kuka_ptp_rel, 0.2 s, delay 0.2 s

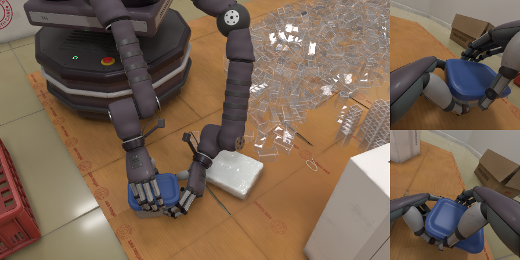R joints -55 113 -32 44 40 0 13, 585 324 82, -1 27 -96, 94 34 8, 106, tips 15 -19 139, 21 101 141, 4 102 141, -13 102 136, -28 103 121. L joints 69 93 33 60 58 32 -92, 579 340 30, 39 -73 -57, -90 -43 -6, 81, tips 17 5 140, 24 -91 141, 7 -91 140, -9 -37 57, -23 -35 52. Torso joints 19. Camera 1126 530 895, -70 -13 -70, -18 98 0

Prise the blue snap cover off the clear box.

R: PTP_REL {A1 -0.14, A2 -1.16, A3 0.62, A4 1.15, A5 -0.20, A6 -0.11, A7 -0.53}
R: GRIP(91.3)
L: GRIP(66.4)
